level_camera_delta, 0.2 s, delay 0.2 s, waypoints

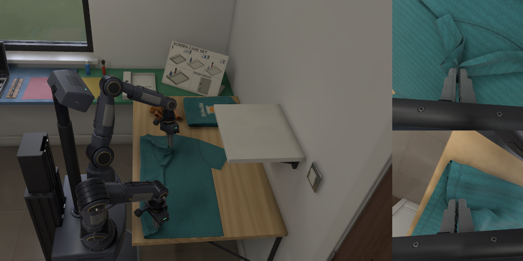R -55 1327 922, 0 100 0, -65 0 76, 3. L -22 1299 1406, 10 92 -37, -61 35 71, 4. Base. Camera 2172, 6 64 76, 100 -9 0

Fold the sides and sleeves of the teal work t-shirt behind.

R509499496500477500502 L509498504516481514496 B500500500
